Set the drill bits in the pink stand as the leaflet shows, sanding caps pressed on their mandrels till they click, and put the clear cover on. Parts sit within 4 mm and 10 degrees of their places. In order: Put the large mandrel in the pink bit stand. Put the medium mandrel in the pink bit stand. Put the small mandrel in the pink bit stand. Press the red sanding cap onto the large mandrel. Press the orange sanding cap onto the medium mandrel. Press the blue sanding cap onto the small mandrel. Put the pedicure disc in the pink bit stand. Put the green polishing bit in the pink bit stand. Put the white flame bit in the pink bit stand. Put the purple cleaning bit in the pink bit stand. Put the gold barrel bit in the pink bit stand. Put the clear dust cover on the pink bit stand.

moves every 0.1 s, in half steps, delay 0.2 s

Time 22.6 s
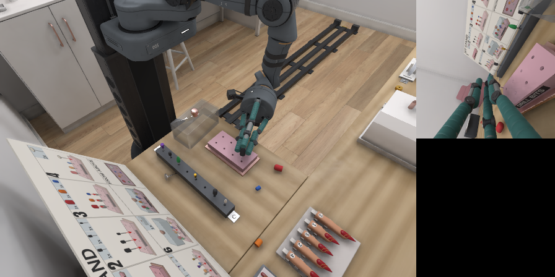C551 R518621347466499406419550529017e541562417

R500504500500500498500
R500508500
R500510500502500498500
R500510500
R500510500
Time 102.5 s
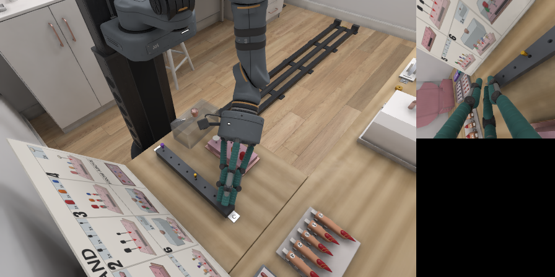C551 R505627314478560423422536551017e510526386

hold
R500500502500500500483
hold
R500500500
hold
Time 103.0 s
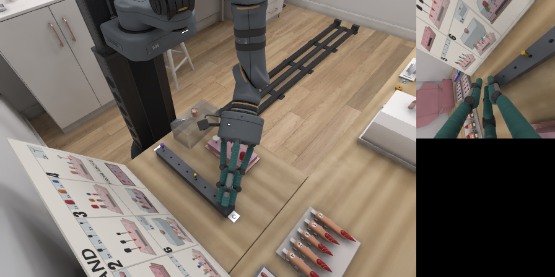C551 R505627314478560423422536551015e510527385

hold
hold
hold
hold
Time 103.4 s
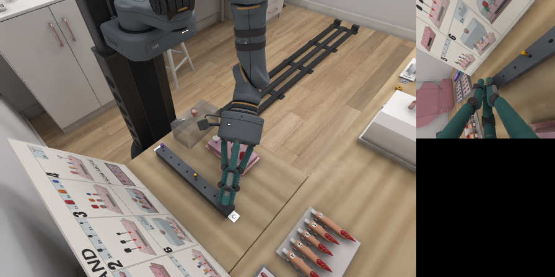C551 R505627314478560423422536551008e510527385

R500490500
R500472500
R502454510
R507440525
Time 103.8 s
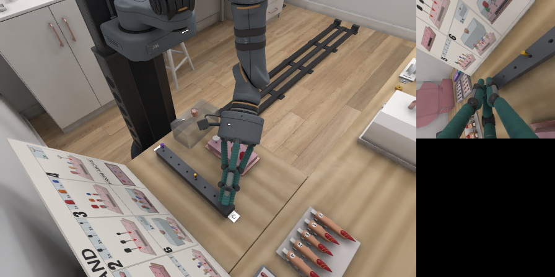C551 R505626314478560423422536551007e509526386

R515446548500500498500
R521468571500500498500
R526486587500498498500
R528494590
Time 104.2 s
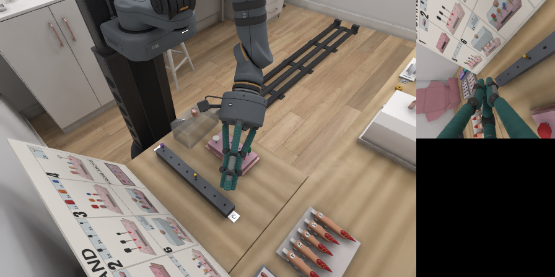C551 R507615320479560423422537550007e507516394

R526498591500500498500
R526500591500500498500
R525508585500498498500
R521522573
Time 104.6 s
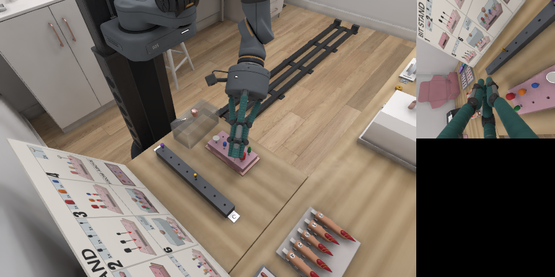C551 R512612339481560422422539549007e513511407

R516534554
R509538529502500500500
R504532509
R500522502
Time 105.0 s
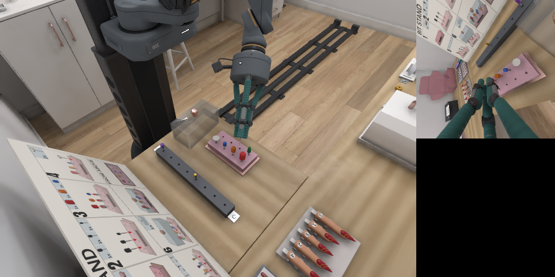C551 R516616355482560422422540548007e522514417

R500512500
R500506500
hold
hold
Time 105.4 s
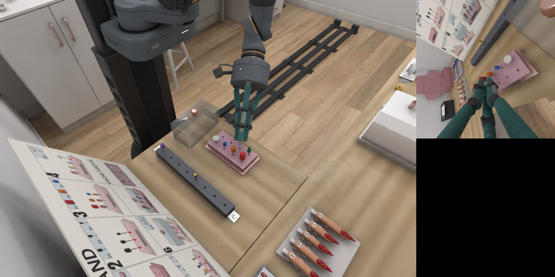C551 R517621356483560422422540548007e525518416

hold
hold
R500504500498500498500
R500508500
R500510500
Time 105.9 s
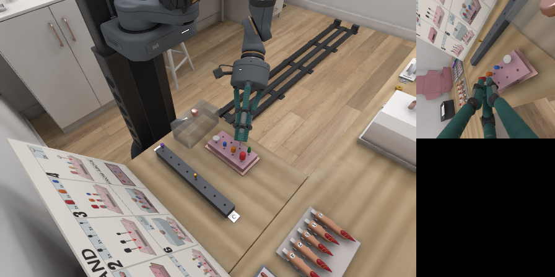C551 R517622356483561422422540548007e525518416

R500508500500500498500
R498508500
R498510500
R500512500
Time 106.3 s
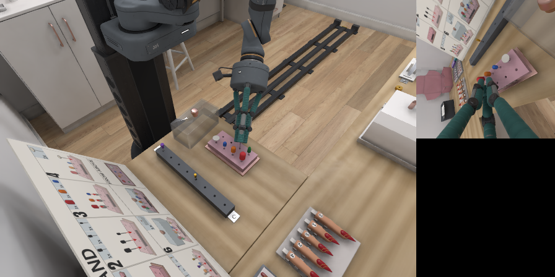C551 R517624356484560422422541548007e527520415

R500512500
R500510500
hold
R500502500
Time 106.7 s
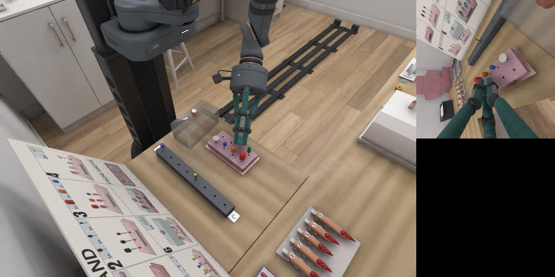C551 R517626356484560422422541548007e528523414

hold
hold
R500500500500500500512
hold
hold
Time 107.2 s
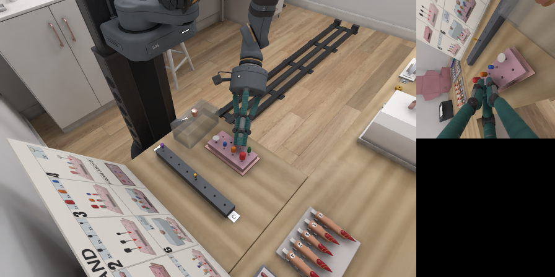C551 R517627356484560422422541548007e529523414

hold
hold
hold
R504484513
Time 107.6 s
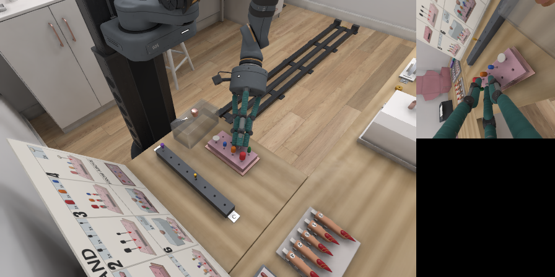C551 R517627356484560422422541548019e529523414

R502468524
R477456520502506502500
R452452506504512501500
R439466501504514499500
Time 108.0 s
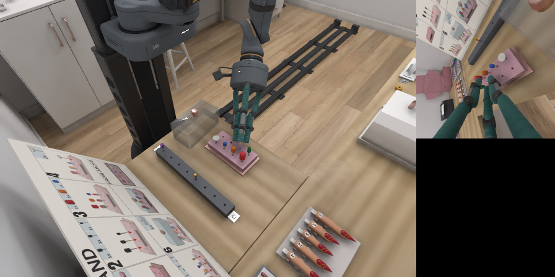C551 R517623359484560422422541548019e527520417

R439484501502514500500
R443492500502512502500e465488498
R433492502504516501500e454484502
R408488506504520501500e440482503
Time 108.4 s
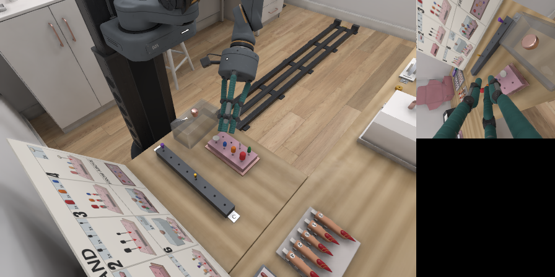C551 R505616360477562425427540555019e519511417

R395490505505522503500e437484501
R395492505507524503500e439488499
R399496504505524503500e444494496
R405508505505522503500e453508488
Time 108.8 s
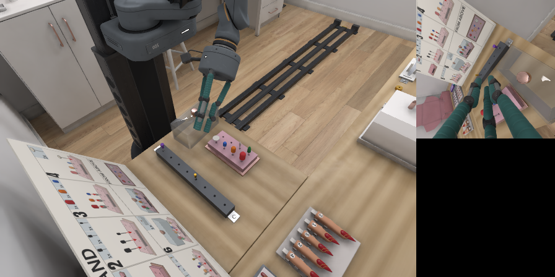C551 R487614360467565431434537566019e507508417

R427524503502516502500e466518482
R460536495e484532477
R484536491500504502500e497538484
R494524491
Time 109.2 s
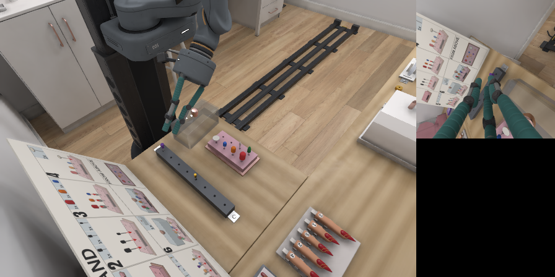C551 R468616361457566439445534576019e496509414

R497510494
R497504496
hold
hold
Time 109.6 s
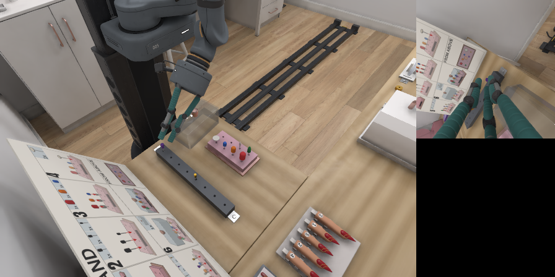C551 R465621359455566440446533577019e495514412

R497508496500500498500
R492516491
R490516488500498498500e487516496
R492512487e486514502
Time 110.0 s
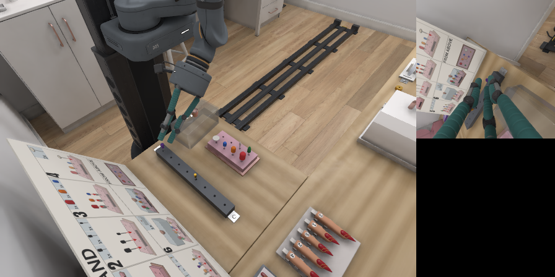C551 R465622358455566440446534577019e495515411

R493508493e491512497
R495506495
hold
R500500498
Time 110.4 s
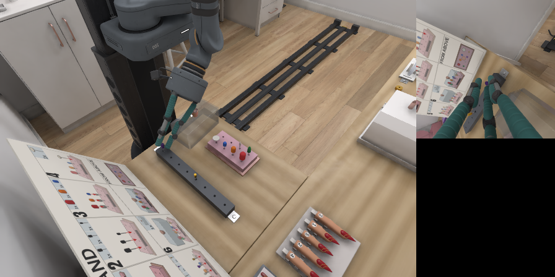C551 R463625356456566439446534577019e493518409

R500500500
hold
R500500500500500500480
hold
hold
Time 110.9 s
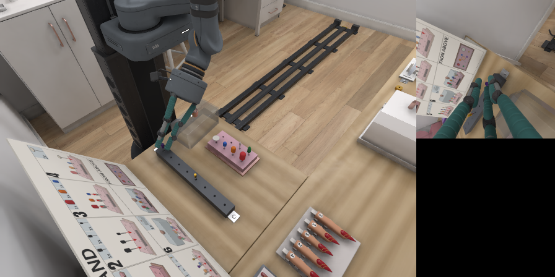C551 R463625355456566439446534577019e492518409

hold
hold
hold
hold
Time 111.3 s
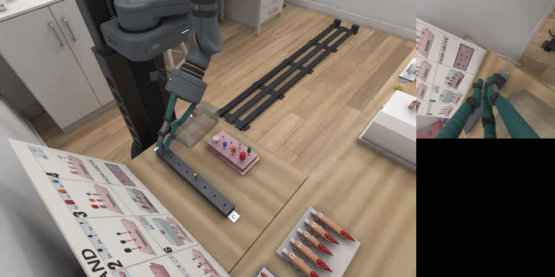C551 R463625355456566439446534577011e492518409

hold
R500498500
R500482500
R502460500e493468532
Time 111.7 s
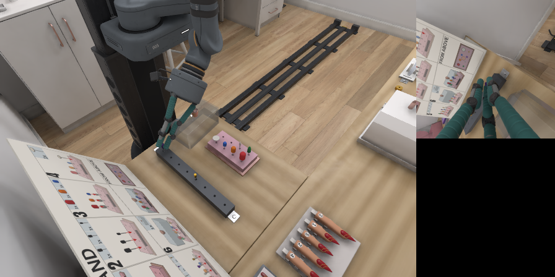C551 R463625355456566439446534577010e492518409

R513440502e495450554
R527428503500498500500
R554436507500492500500
R577456509500490498500
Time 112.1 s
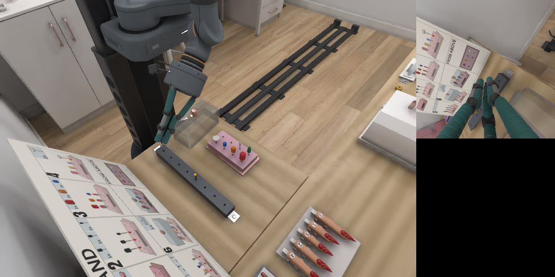C551 R464617356457567439446534577010e491511416

R593476510500488498500
R599490509500486498500
R599496509500486498500
R597498511499486496500
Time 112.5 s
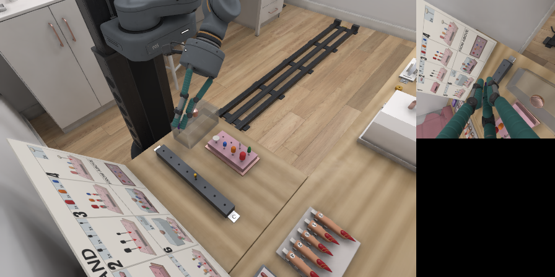C551 R479607358462567436441535573010e496504427

R593504510499486496500
R585516509500488498500
R566536506502490498500
R547552504502492498500
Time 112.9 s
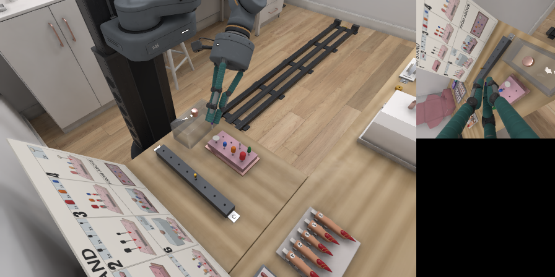C551 R500607360469567433434537566010e505505432

R525550502
R508540501500498498500
R500528502500498498500
R498516500
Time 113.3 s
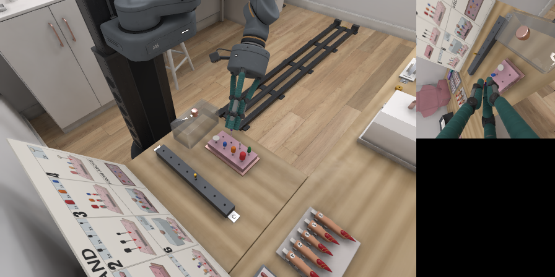C551 R511616361473568431431537563010e513513430

R498506500
hold
hold
R500502500
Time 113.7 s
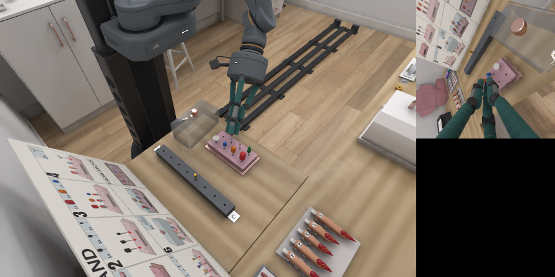C551 R511620362474568431431537562010e515515428

R500506500
R500508500
R500508502502500498500
R498510502
R498510500
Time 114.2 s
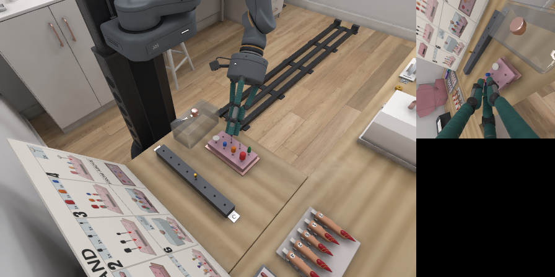C551 R511621362474568431431537562010e515516428

R500512500
R502510500
R502510500
R500508500
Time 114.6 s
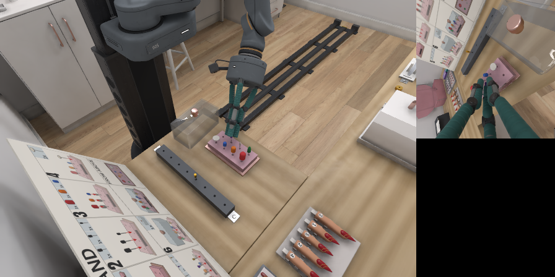C551 R511624362475569432432537563010e515518427

R500508500
hold
hold
R500502500500500500510
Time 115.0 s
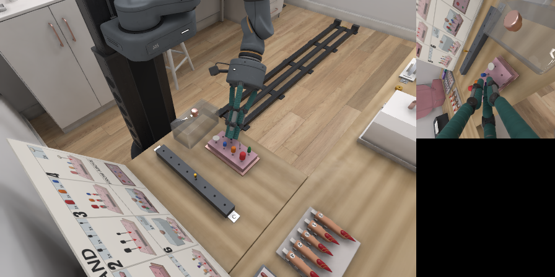C551 R511626362475568432432537563010e516519426

hold
hold
hold
hold
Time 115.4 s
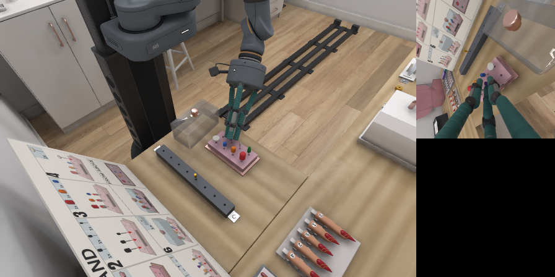C551 R511626362475568431432538563018e516520426

hold
R504486511
R505470519
R494456503500500502500
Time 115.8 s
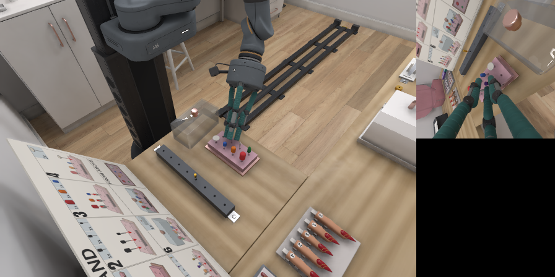C551 R511626362475568432432538563020e516519426

R475454476500502502500
R456470447499504504500
R441490431499506504500
R438502428499506504500
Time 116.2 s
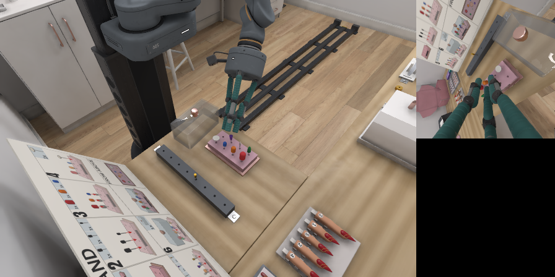C551 R508616360474568431432537563020e513513429

R441504429499504504500
R441506433499504504500e469518453
R449512440498504502500
R466520457
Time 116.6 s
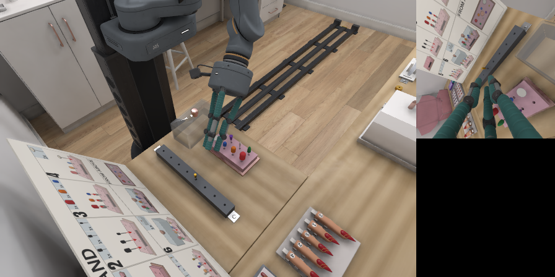C551 R495617344469567432433535565020e506514417

R481526475
R494522487498500500500
R497510492
R499504496
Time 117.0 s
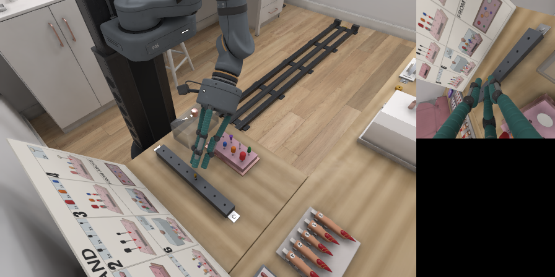C551 R489621336467566433434535566020e502518409

hold
R500500500
hold
R500502500500500500496
R497508494
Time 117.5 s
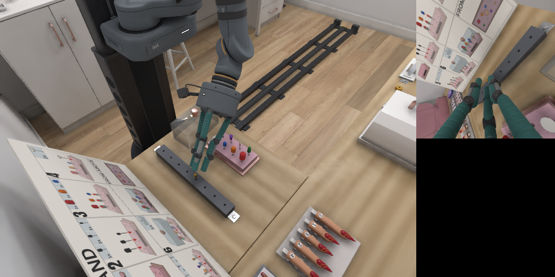C551 R488622335467566432434535566020e502520407

R494514487502500500500
R493516483
R493514485
R496510491
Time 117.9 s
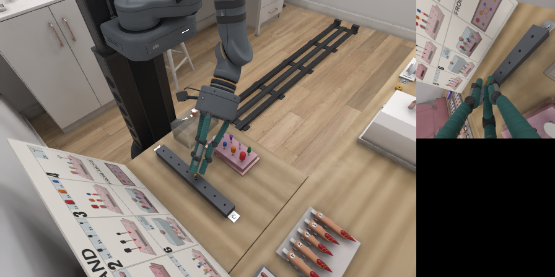C551 R487624333467566433434535567016e502521406

R497504494
hold
hold
hold
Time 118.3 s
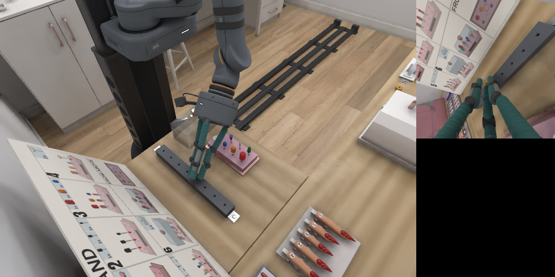C551 R487626331467566433434535566016e501523403

R500500500500500500484
hold
hold
hold
hold
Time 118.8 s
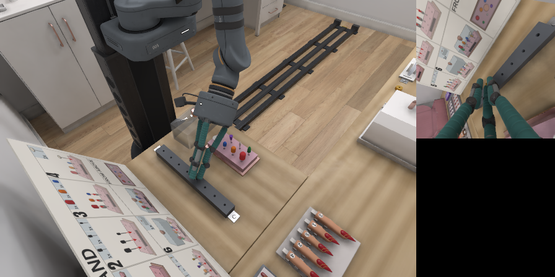C551 R487626331467566433434535566010e501523403

hold
hold
hold
R500498500
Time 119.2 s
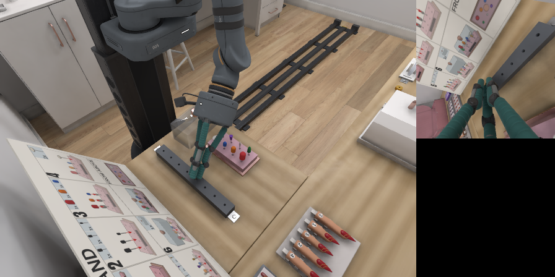C551 R487626331467566433434535566008e501523403

R500480500
R503458504
R512442522500498498500
R524438544
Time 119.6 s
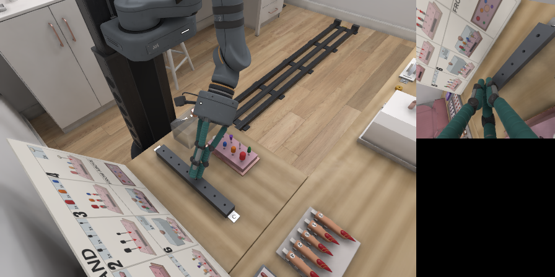C551 R487626331467566433434535566007e501522404

R537458569498496500500
R548482585498494500500
R551494590496494501500
R549498591496496501500
